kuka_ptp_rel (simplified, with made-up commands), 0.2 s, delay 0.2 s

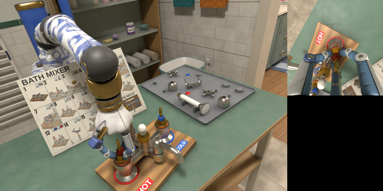R joints 1 73 6 30 -9 76 172, 723 -1 117, 3 -4 -100, -98 -18 -2, 24, tips 0 -18 147, 20 10 146, -16 9 146. Torso joints 595. Base. Camera 1072 -105 498, -74 42 -52, 56 82 -13

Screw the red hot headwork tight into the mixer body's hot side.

PTP_REL {A1 -0.02, A2 0.23, A3 -0.03, A4 -0.46, A5 0.05, A6 0.22, A7 0.21}
GRIP(36.9)
SET_thumb({thumb_x 0.0, thumb_y -7.6, thumb_z 0.1})
SET_index({index_x 4.0, index_y 2.4, index_z -0.1})
SET_middle({middle_x -5.4, middle_y 3.2, middle_z 0.1})
